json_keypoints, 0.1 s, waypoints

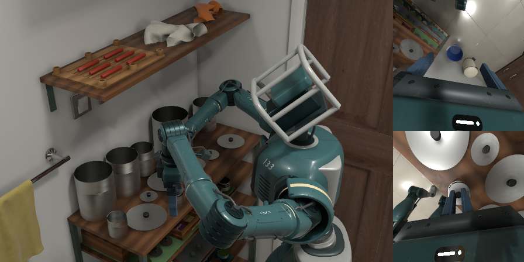R 434 -219 73, 14 9 -99, 53 -85 -1, 13. L 379 171 329, 0 0 -100, 0 100 0, 110. Base. Camera 224 1253 1176, 7 -86 -50, -100 -7 -2
{"right": {"points": [417.6, -229.9, 191.7, 425.1, -204.5, 73.5, 442.8, -232.8, 73.2]}, "left": {"points": [379.4, 170.8, 449.4, 379.4, 235.7, 329.4, 379.5, 105.7, 329.4]}, "base": [0.0, 0.0, 0.000]}

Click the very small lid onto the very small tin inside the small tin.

{"right": {"points": [421.8, -226.6, 189.6, 433.2, -206.9, 71.4, 443.8, -223.8, 71.3]}, "left": {"points": [379.7, 170.4, 449.9, 379.7, 235.3, 329.9, 379.8, 105.3, 329.9]}, "base": [0.1, 0.2, 0.001]}
